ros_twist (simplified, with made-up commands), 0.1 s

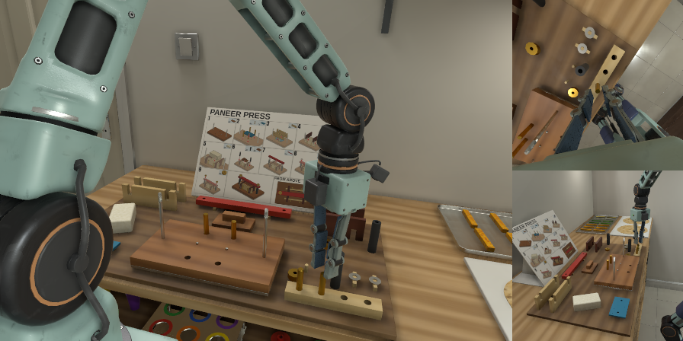R 366 -254 103, 0 0 -100, -71 -70 0, 24. Base. Camera -159 -254 466, 91 23 -35, 26 -97 3

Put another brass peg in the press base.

twist: {linear: {x: 0.003, y: 0.002, z: -0.083}, angular: {x: 0.00, y: 0.00, z: 0.00}}
gripper: {position: 0.024}
cmd_vel: {linear: {x: 0.000, y: 0.000}, angular: {z: 0.00}}
